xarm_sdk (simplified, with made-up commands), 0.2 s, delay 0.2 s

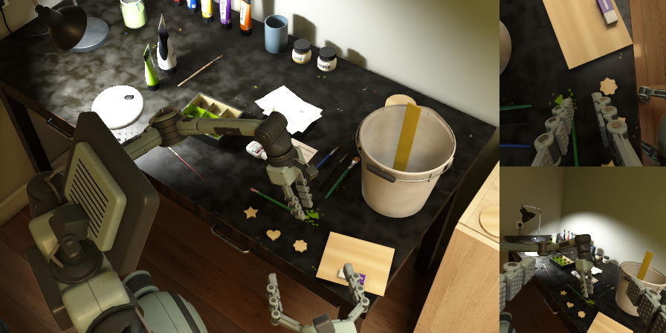R 390 -315 377, 38 92 -7, 92 -38 -4, 116. L 585 -31 94, 17 -29 -94, -87 -49 -1, 28. Camera 56 -722 1274, 32 56 -76, 85 -52 -3
right.set_servo_cartesian([390.4, -315.3, 376.9, -151.2, -85.5, 38.7])
right.set_gripper_position(850)
left.set_servo_cartesian([584.9, -31.3, 93.6, -179.6, -19.8, -61.0])
left.set_gripper_position(207)

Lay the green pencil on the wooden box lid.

right.set_servo_cartesian([390.5, -315.2, 376.9, -151.6, -85.4, 39.0])
left.set_servo_cartesian([579.1, 48.2, 68.2, -179.9, -18.2, -65.6])
